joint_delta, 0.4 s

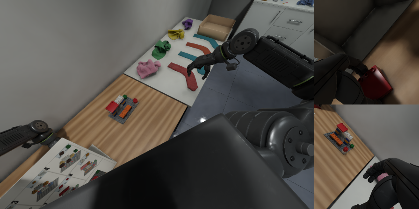R joints 120 108 -113 126 100 -65 -23, 364 -370 292, 0 0 -100, 76 65 0, 54, tips 13 6 105, 20 73 105, 6 73 105, -8 34 55, -18 33 50. L joints 75 48 -126 63 125 -77 -157, 394 384 12, -1 0 -100, 93 37 -1, 50, tips 13 -8 104, 20 -68 105, 6 -72 105, -9 -34 55, -18 -32 50. Torso joints 765. Base. Camera 111 -31 659, 45 -22 -86, -45 -90 0

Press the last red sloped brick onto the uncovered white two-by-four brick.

R500498500500500500502499t500500500i500500500m500500500r500500500l500500500 L496497500495500505499480t500488499i499507499m500506500r500500498l501499498 B500500500
